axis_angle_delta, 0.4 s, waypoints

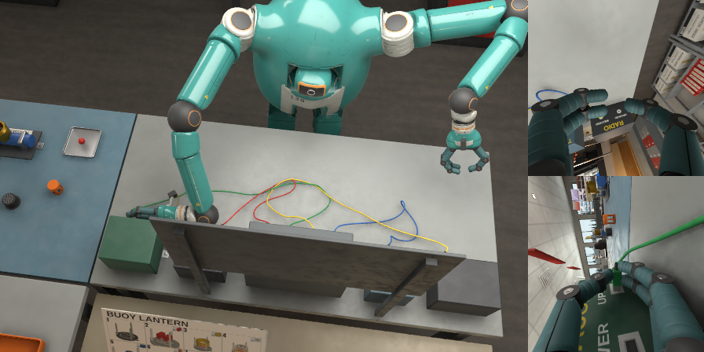R 532 -539 46, -3 -99 -17, 0 17 -99, 5, tips 0 -11 145, 12 10 147, -12 13 147. L 392 448 141, 48 25 -84, 13 93 34, 20, tips 0 19 130, 12 -18 131, -12 -18 131. Base. Camera 1083 -108 1469, -44 -2 -90, -4 100 -1

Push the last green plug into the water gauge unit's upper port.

right position: 1.4 0.2 0.0; rotation: 0.03 -0.16 0.99 3.1; gripper: 0.0; thumb: 0.0 2.0 -1.0; index: 0.0 -1.6 -0.7; middle: 0.0 -1.8 -0.8
left position: 0.1 0.0 0.0; rotation: -0.39 0.91 -0.12 0.1; gripper: 2.1; thumb: 0.0 0.1 0.0; index: 0.0 -0.1 0.0; middle: 0.0 -0.1 0.0
